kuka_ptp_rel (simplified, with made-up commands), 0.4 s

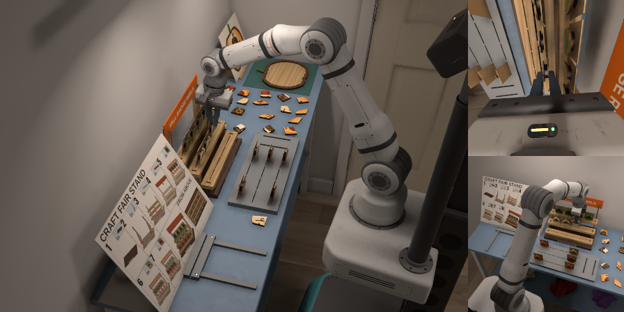R joints 8 29 93 1 53 -106, 633 -81 953, 8 0 -100, 99 13 8, 12. Torso joints 440. Camera 1 1181 2010, 31 -69 -65, -92 -40 -1

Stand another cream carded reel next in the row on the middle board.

PTP_REL {A1 -0.01, A2 0.34, A3 -0.10, A4 0.00, A5 -0.23, A6 0.00}
GRIP(0.0)
